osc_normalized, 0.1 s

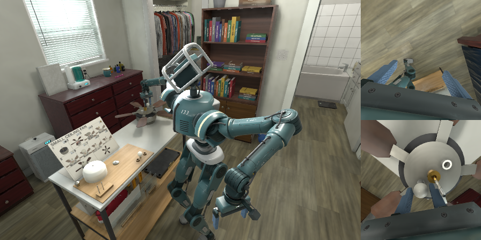R 51 -773 166, -1 0 -100, 100 -4 -1, 39. L 210 528 231, 1 -1 -100, 99 -16 1, 110. Base. Camera 559 822 906, -41 -77 -49, -87 49 -4

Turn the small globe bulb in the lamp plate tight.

[0.000, 0.000, 0.000, 0.000, 0.000, 0.000, 0.28, 0.000, 0.000, 0.000, 0.000, 0.000, 0.000, -1.00, 0.000, 0.000, 0.000]
